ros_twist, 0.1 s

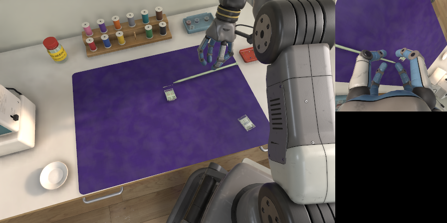R 296 -332 115, -2 42 -91, 82 53 23, 32, tips 0 -22 123, 22 0 123, 0 23 123, -22 0 123. Camera 184 100 617, 26 -39 -88, -87 -49 -4

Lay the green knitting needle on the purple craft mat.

twist: {linear: {x: -0.067, y: -0.181, z: -0.041}, angular: {x: 0.11, y: -0.41, z: -0.97}}
gripper: {position: 0.032}
thumb: {thumb_x: 0.000, thumb_y: 0.000, thumb_z: 0.000}
index: {index_x: 0.000, index_y: 0.000, index_z: 0.000}
middle: {middle_x: 0.000, middle_y: 0.000, middle_z: 0.000}
ring: {ring_x: 0.000, ring_y: 0.000, ring_z: 0.000}
